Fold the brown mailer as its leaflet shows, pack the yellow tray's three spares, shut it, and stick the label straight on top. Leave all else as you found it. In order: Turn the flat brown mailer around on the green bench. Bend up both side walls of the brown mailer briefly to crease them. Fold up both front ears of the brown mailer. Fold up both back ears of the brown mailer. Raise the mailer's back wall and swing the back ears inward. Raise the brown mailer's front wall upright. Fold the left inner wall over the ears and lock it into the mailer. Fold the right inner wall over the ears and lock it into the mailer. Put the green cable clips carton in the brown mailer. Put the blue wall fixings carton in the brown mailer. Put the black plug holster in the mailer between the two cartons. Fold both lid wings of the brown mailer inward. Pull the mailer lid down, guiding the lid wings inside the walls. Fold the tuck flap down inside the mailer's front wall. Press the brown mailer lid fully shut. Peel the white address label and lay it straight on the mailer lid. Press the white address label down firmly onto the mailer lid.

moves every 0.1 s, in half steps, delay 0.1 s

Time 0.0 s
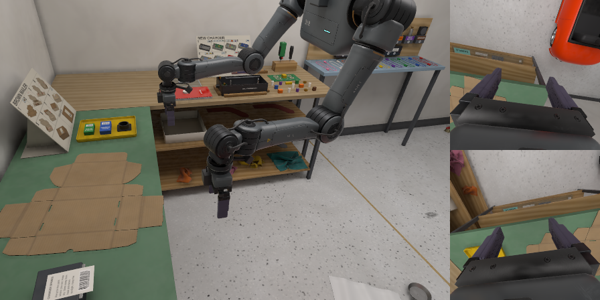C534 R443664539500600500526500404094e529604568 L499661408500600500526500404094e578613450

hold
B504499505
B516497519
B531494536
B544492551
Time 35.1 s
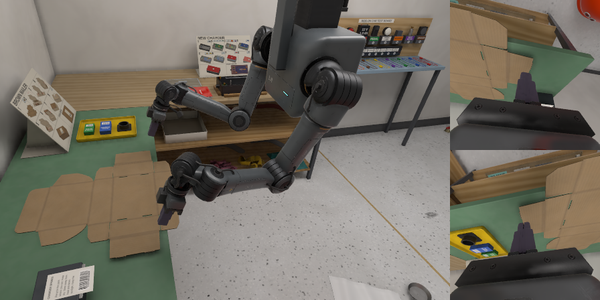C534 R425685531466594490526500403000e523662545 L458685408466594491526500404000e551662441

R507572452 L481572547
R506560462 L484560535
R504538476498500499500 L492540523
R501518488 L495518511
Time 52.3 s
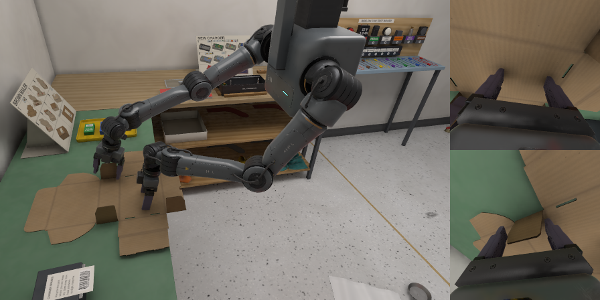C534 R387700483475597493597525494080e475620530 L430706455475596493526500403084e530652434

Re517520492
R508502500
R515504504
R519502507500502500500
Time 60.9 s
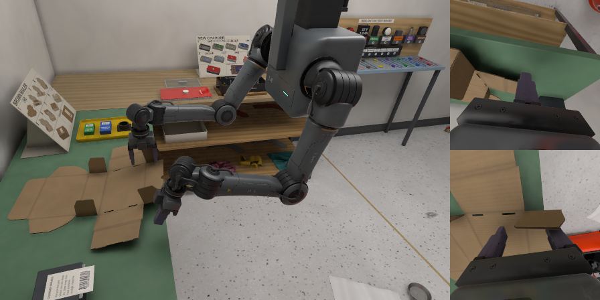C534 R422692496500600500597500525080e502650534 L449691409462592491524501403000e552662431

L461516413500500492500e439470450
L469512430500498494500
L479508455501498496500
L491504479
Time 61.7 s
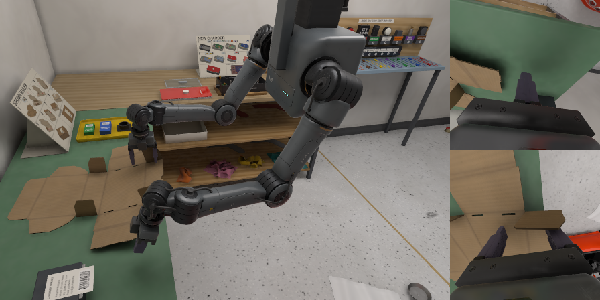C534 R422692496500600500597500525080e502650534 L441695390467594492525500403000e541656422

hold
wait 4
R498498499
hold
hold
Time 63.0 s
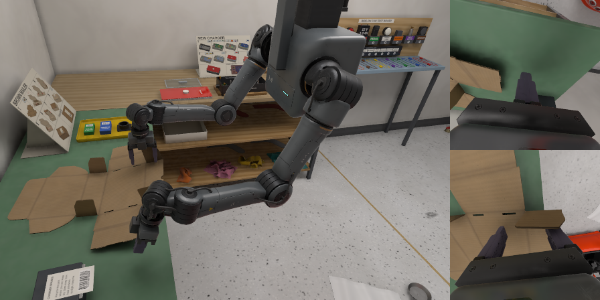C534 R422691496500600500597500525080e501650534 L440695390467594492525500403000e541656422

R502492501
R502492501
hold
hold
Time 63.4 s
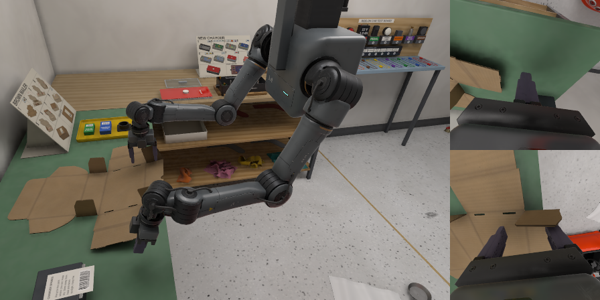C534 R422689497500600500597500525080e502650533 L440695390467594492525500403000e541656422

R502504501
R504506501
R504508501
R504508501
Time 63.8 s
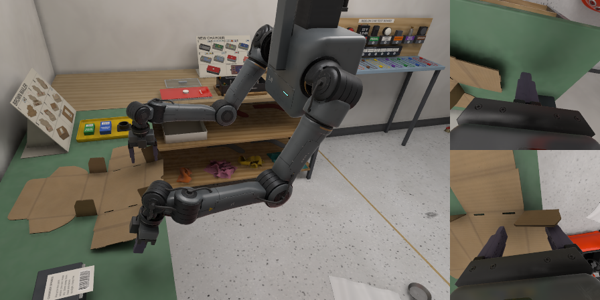C534 R423690497500600500597500525080e502650534 L440695390467594492525500403000e541656422

R503508503
R503506503
hold
R500502500
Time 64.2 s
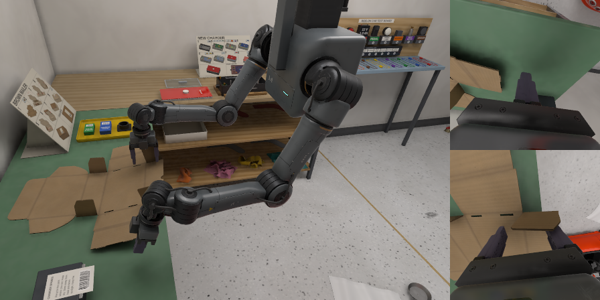C534 R424692497500600500597500525080e503651534 L440695390467594492525500403000e541656422

hold
R500500500
hold
R502496501
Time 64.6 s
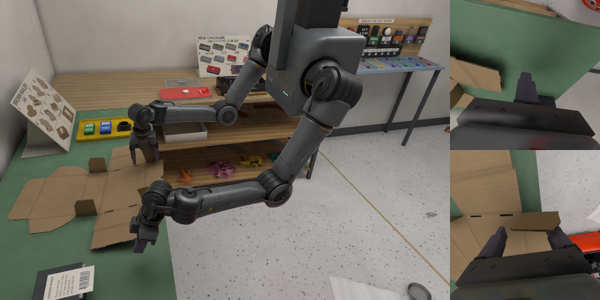C534 R424692497500600500597500525080e503651534 L440695390467594492525500403000e541656422

R502494501
R500492500
R500492500
R500492500
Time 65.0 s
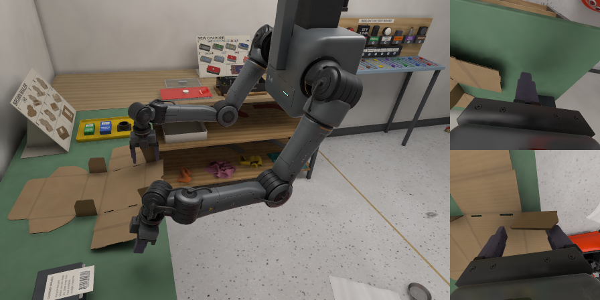C534 R424690497500600500597500525080e503651534 L440695390467594492525500403000e541656422

R500494500
R500496500
hold
R502502501
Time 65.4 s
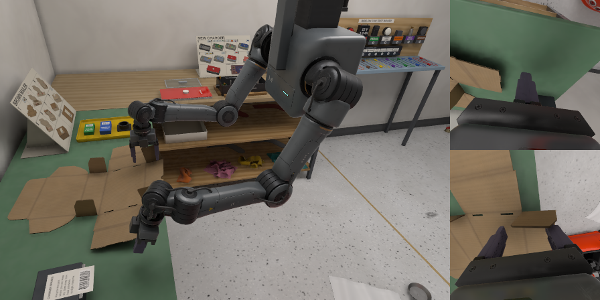C534 R424689497500600500597500525080e503651533 L440695390467594492525500403000e541656422

R503506503
R505508503
R505508503
R504508501
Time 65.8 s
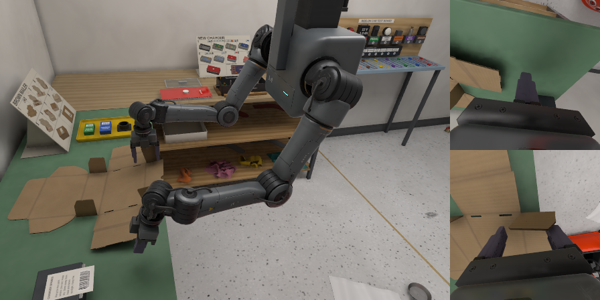C534 R425691498500600500597500525080e504651534 L440695390467594492525500403000e541656422

R504508501
hold
hold
hold
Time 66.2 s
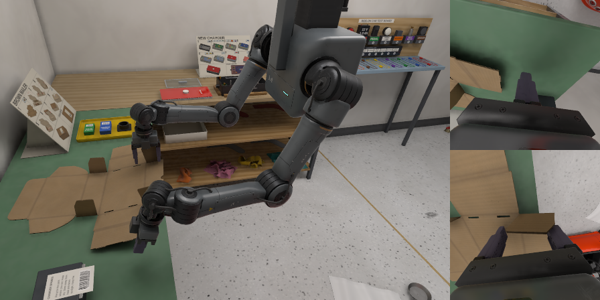C534 R425692498500600500597500525080e505652534 L440695390467594492525500403000e541656422

R500496500
R500494500
R502492501
R502492501
R502492501
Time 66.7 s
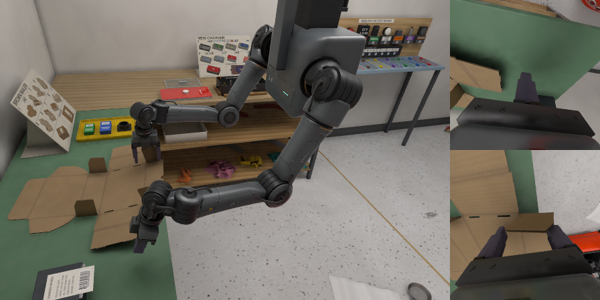C534 R425690498500600500597500525080e505652534 L440695390467594492525500403000e541656422

R500494500
R500496500
hold
R501504502
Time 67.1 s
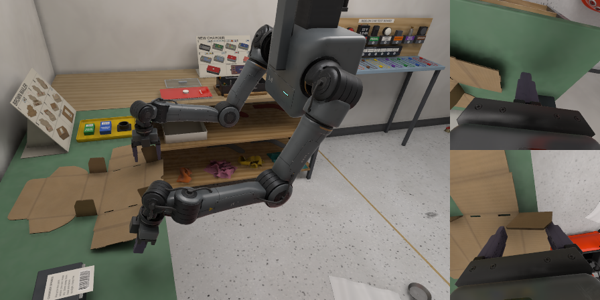C534 R426689498500600500597500525080e505652534 L440695390467594492525500403000e541656422

R503508503
R505508503
R506506502
R504508501
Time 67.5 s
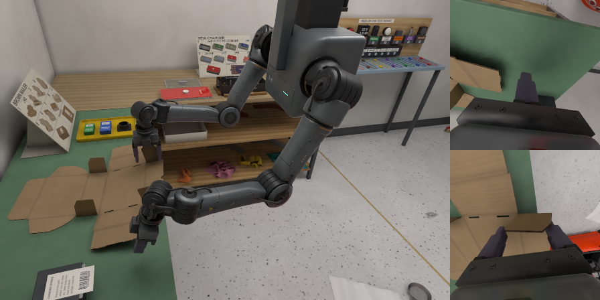C534 R426691499500600500597500525080e506652534 L440695390467594492525500403000e541656422

R504508501
hold
hold
hold
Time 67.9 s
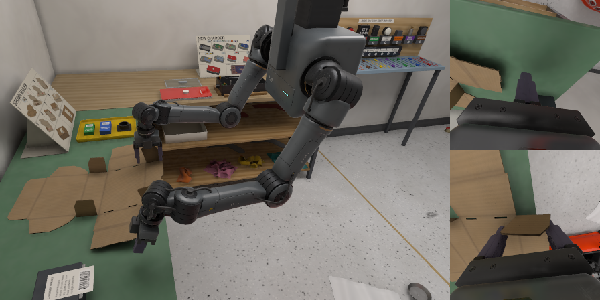C534 R427692499500600500597500525080e506653535 L440695390467594492525500403000e541656422

R500500500500500500514
hold
hold
hold
hold
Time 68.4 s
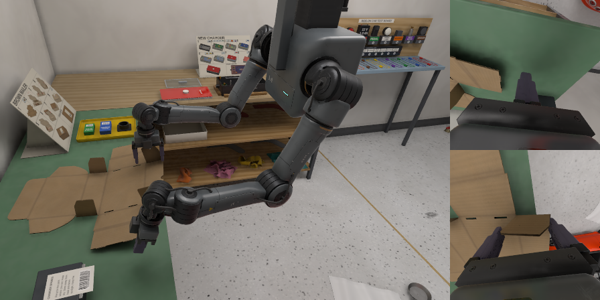C534 R427692499500600500597500525094e507653535 L440695390467594492525500403000e541656422

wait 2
R500498500
R500484500e501502502
R500468500499500504500
R500454500498502514500
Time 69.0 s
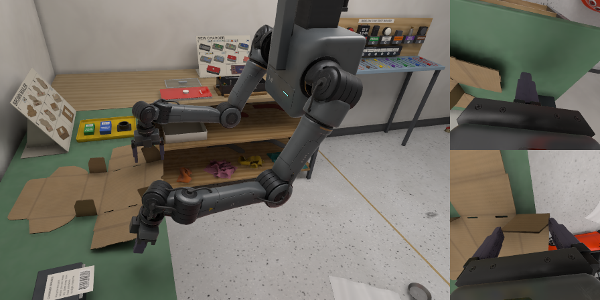C534 R427688499499600500597501525094e507653535 L440695390467594492525500403000e541656422

R500446500496504524460
R501462502492514521460
R501484502489524511460
R499496502488528505500
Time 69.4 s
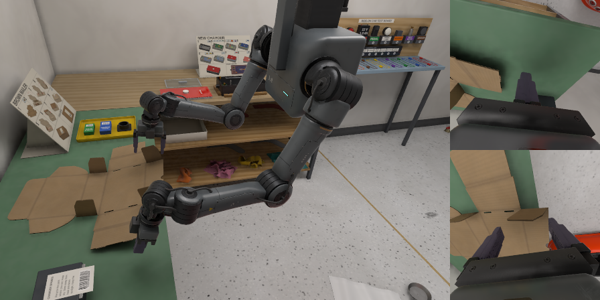C534 R427680499485599495598515514083e512656537 L441695390467594492525500403000e541656422

R499498502488530505461
R501500502488532505500
R501502502489532503500 L501498502500500500540
R502500501489530503500 L504488507500500500540
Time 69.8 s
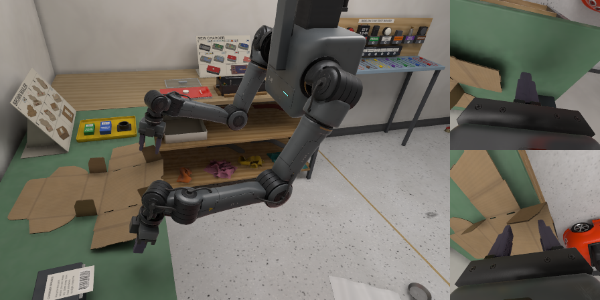C534 R427680500480598490598519489044e515658540 L441695390467594492525500403000e541656422

R499500502486530505500 L506474516500500500540
R499500502486530505500 L512456532500502500540
R501500504488532505500 L514442547499502502540
R501500504488532505500 L508450564499502504534
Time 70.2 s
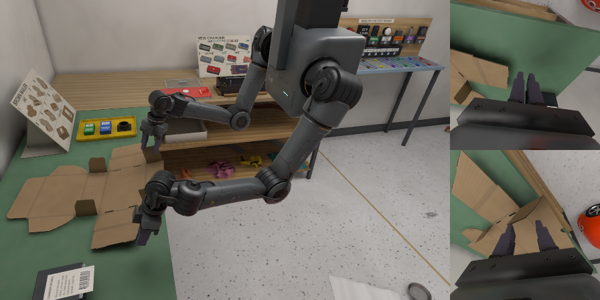C534 R427680500475596487592520467044e518659542 L442687395466594492524500403017e541657427

R501500502488530505500 L502466579498502506500
R501500502489530503500 L495482590497504510500
R501500504489530503500 L491492597497504512500
R501500502488530505500 L488496598498506514500
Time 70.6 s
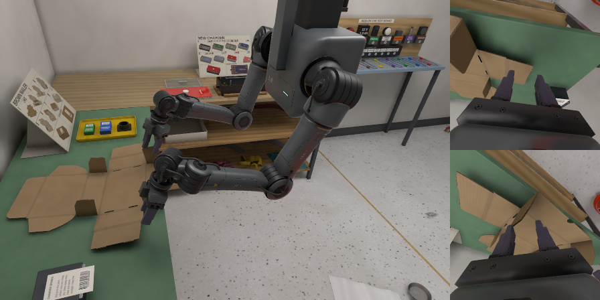C534 R428680501468593485579518442044e521661547 L442680416460591491522500402044e546660434

R499500502488532505500 L486498598498506514500
R499498502486532505500 L487498596498504514500
R499498504486530505500 L489496588499504512500
R501500504488530505500 L493498566500504508500
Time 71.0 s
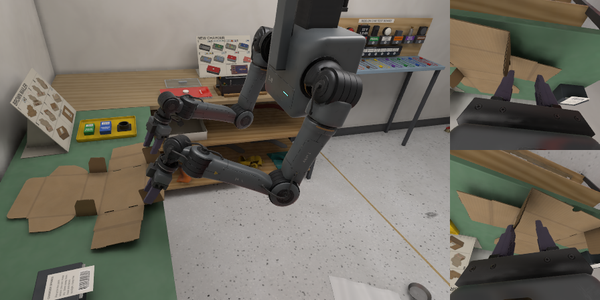C534 R428680501460591485562514423044e522662553 L439680437450586491518500402044e549660427

R501500504488530505500 L495500542498504506500
R501500504489530503500 L497500520
R501500504489532503500
R499498504488532505500
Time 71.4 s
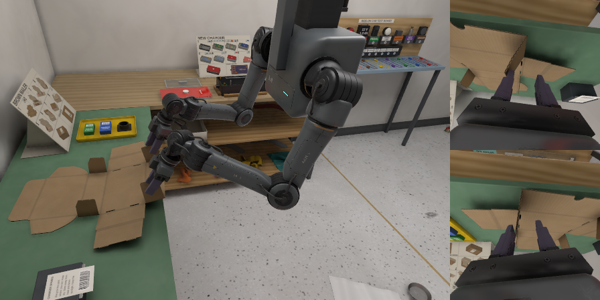C534 R428680502454588487541509409044e521662560 L439680443448585491517499401044e549660424

R500498506486530505500
R501500504486530505500
R501500504489528503500
R499500504495516503500
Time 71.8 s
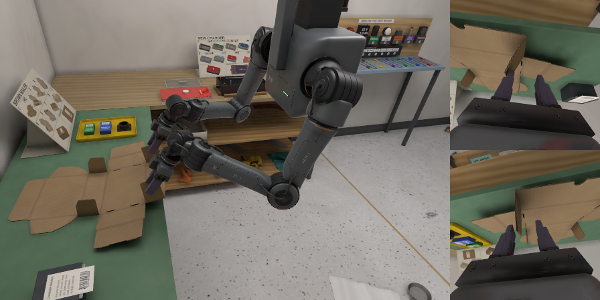C534 R428679503448585490519500402044e518661567 L439680443448585491517500401044e549660424

hold
R500500500500500500500
hold
hold
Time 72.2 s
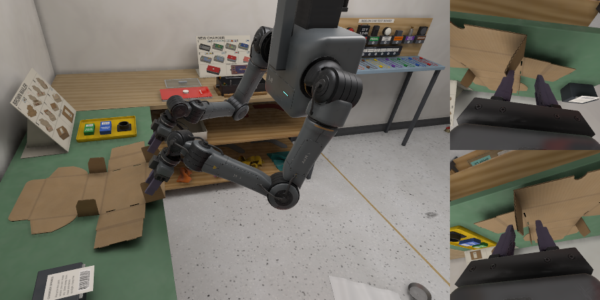C534 R428679504448585491517500401044e518661568 L439680443448585491517500401044e549660424

hold
L503484497
L505470495500500500512
L505470503500498500500
R500502500 L503478513500496500500
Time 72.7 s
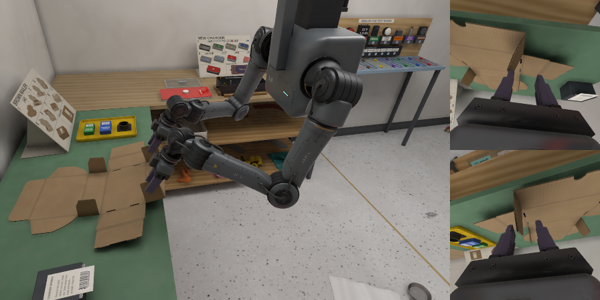C534 R428679504448585491517500402044e518661568 L439676442448585491516500401044e549660426

R497506503500498500500 L498498516502494501500
R492510508500496500500 L496520515
R490518508 L494538509500498500500
R488524505500498500500 L489546501
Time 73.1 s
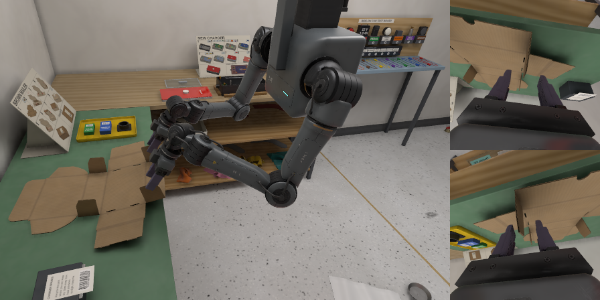C534 R427681505448585490519500402044e520662566 L439677446448585490520501402056e548659424

R489522501500498500500 L490544497
R494518500 L492534498
R498510499 L496520501
hold
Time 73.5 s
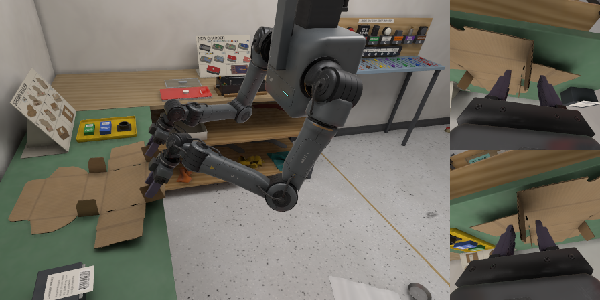C534 R425686505448585490520500402044e522662565 L437685445448585490520500402056e547658420

L500500500
R500500500500500500495 L500500500500500500495
hold
hold
hold
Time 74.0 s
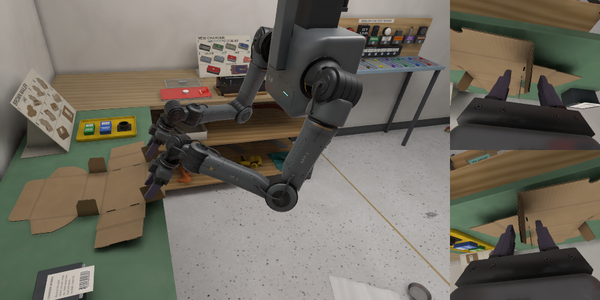C534 R425686505448585490520500402044e522662565 L437686446448585490520500402056e547658420

hold
R500500500500500500495 L500500500500500500495
hold
R500500500500500500495 L500500500500500500495
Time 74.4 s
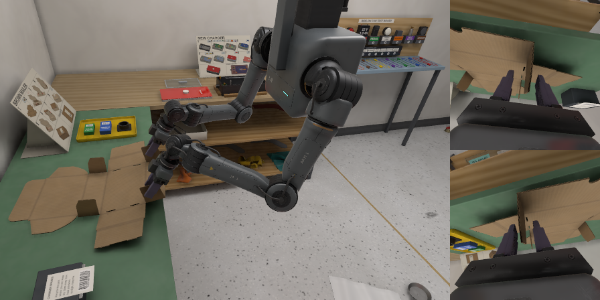C534 R425686505448585490520500402034e522662565 L437686446448585490520500402046e547658420

hold
R500500500500500500495 L500500500500500500495
hold
R500500500500500500495 L500500500500500500495
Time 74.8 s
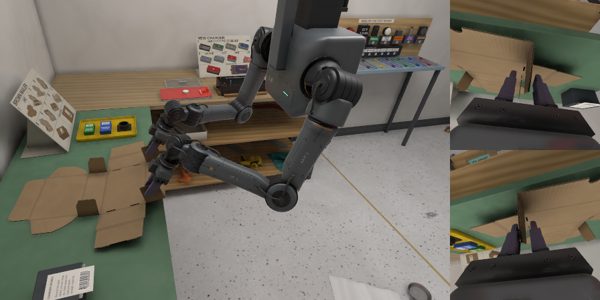C534 R425686505448585490520500402024e522662565 L437686446448585490520500402036e547658420

hold
R500500500500500500495 L500500500500500500495
hold
R500500500500500500496 L500500500500500500495
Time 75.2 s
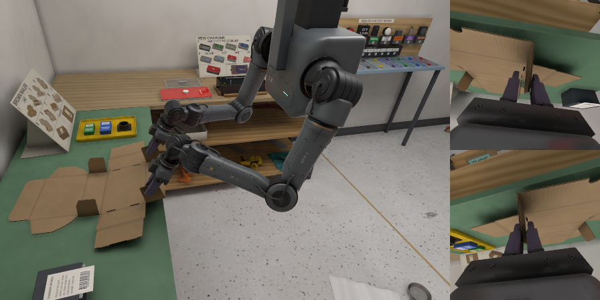C534 R425686505448585490520500402014e522662565 L437686446448585490520500402026e547658420

hold
R500500500500500500497 L500500500500500500495
hold
L500500500500500500495
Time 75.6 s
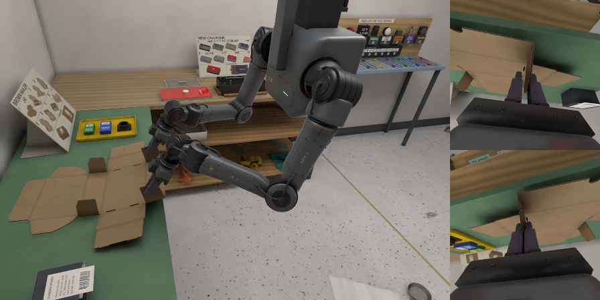C534 R425686505448585490520500402007e522662565 L437686446448585490520500402016e547658420

hold
R500500500500500500497 L500500500500500500497
hold
L500500500500500500497
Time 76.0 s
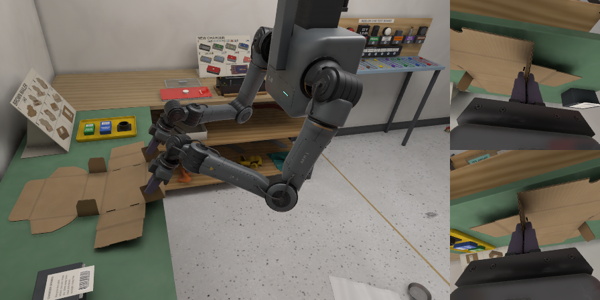C534 R425686505448585489520500402007e522662565 L437686445448585490520500402007e547658420

hold
hold
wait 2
R507500496 L511500497
R517500492500498500500 L522500494500498500500
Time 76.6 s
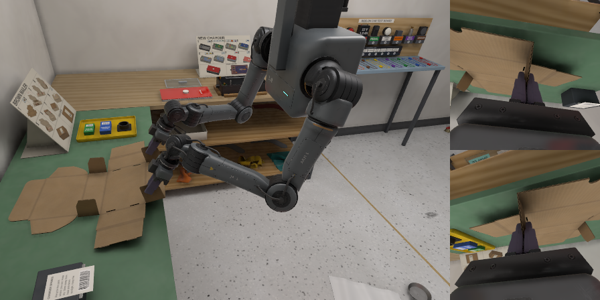C534 R425686505448585489520500402007e522662565 L437686445448585490520500402007e548658420

R526500488 L532500490500496500500
R529500485500496500500 L537500487500496500500
R529500483 L539500486500496500500
R532500482500496500500 L539500486500496500500
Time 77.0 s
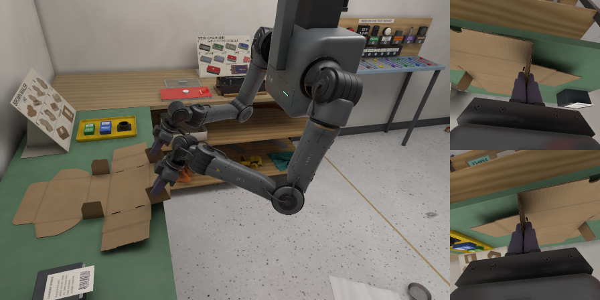C534 R431686502448585488523500403007e523662568 L444686443448585488522500403007e555660417

R531500484498496499500 L537500485500496500500
R529500485 L537500487501496498500
R524500486500498500500 L532500488
R520500489500498500500 L525500492500498500500
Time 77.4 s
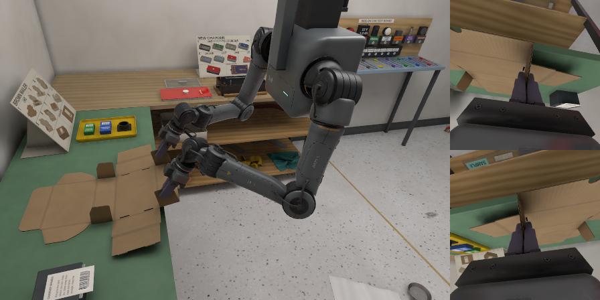C534 R437686499449585487525500403007e523662571 L453686440449585487525500403007e563661415

L514500495
R502500499500500500527 L504500499500500500527
hold
hold
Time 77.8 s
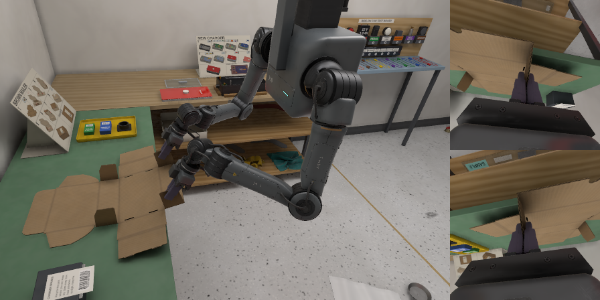C534 R439686498449585486526500404007e523662572 L455686439449585486526500403007e564661414

hold
hold
hold
hold
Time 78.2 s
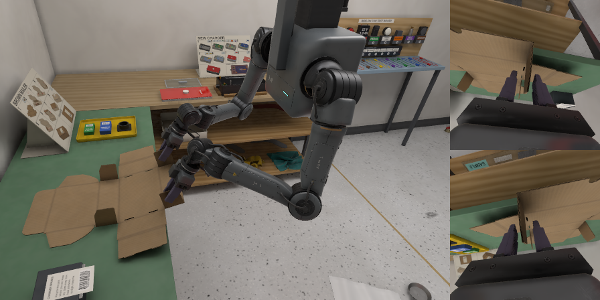C534 R439686498449585486526500403034e523662572 L455686439449585486526500403034e564661414

hold
R493488496501500498500 L491488495501500498500
R481472493 L481474493
R468456489501500496500 L471458492501500496500
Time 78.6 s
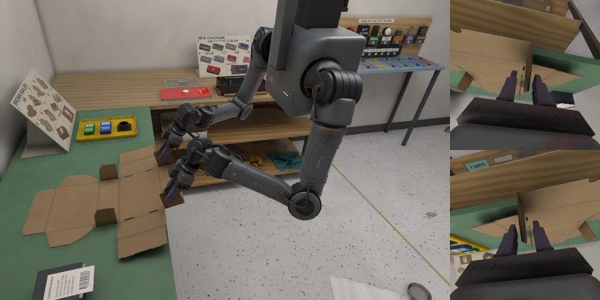C534 R438684497450585486526500403034e521662570 L454684438449585487526500403034e562662418

R462450486502498494500 L462450494502498494540
R454460486505488495500 L449464511503498490540
R447478488509480496500 L440488531504500485540
R445494487511474497500 L435510549506500479540
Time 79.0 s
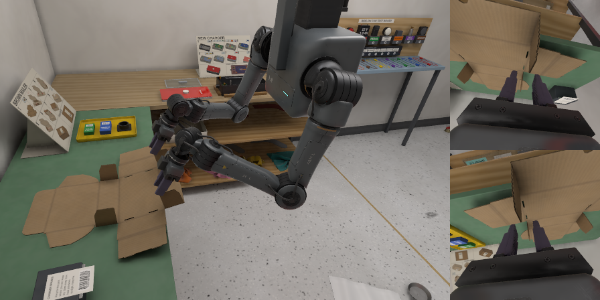C534 R429675494453587486532502405034e515661557 L445676439455588488526500404037e548660431

R443502487513470497500 L437526558506500479539
R443504489513468497500 L451550545505500481500
R443504489514468495500 L470576527504500485500
R445504487514468495500 L484590514504500486500
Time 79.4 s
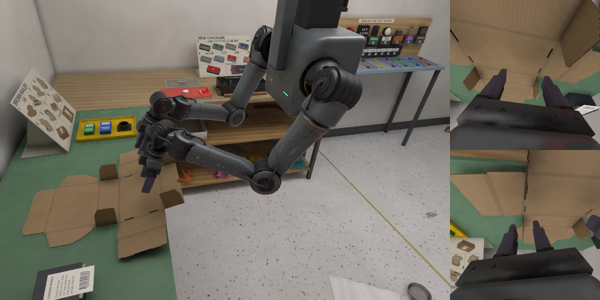C534 R416675492459590485553510416034e509657545 L432684450469595492526500403075e534654437

R447504488513468497540 L489590510503500490500
R451504489513468497540 L495576505e490494489
R457506489513470497540 L502562501e500498485
R466508487513470497540 L509542498e506502491
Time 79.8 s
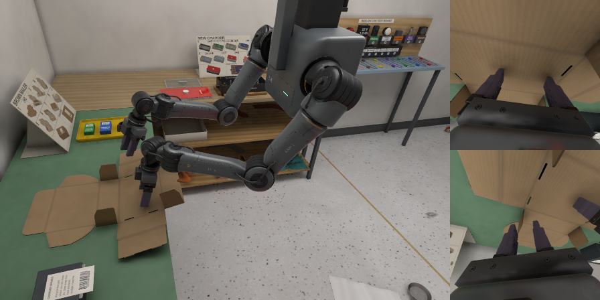C534 R405676489466593485572516433040e499650538 L430702452475597493526500404083e531653435

R473508486514468495533 L511526499e510506494
R475510487514468495500 L510518501
R477510486513468497500 L513524499501500498500
R481512487513468497500 L515524500
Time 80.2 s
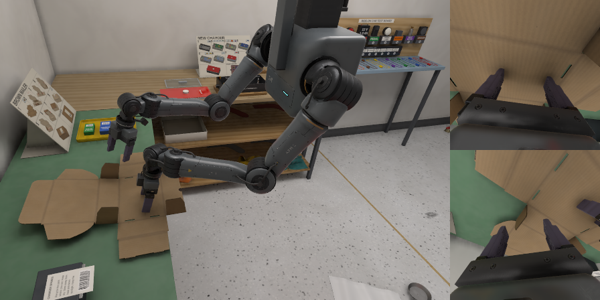C534 R399678486472595487585519451074e493644535 L431706451474596493526500403083e533653434

R480512489514468495500
R480512489514470495500
R480510489513470497500
R484510490513470497500
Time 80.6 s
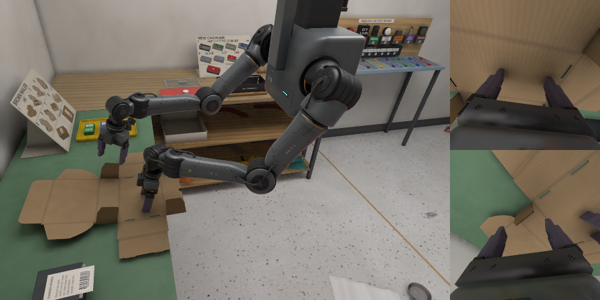C534 R393681482478597491596520479080e483632532 L431706451474596493526500403083e533653434

R486510490511476497500
R493506494505486497500
hold
R505502503500500500500
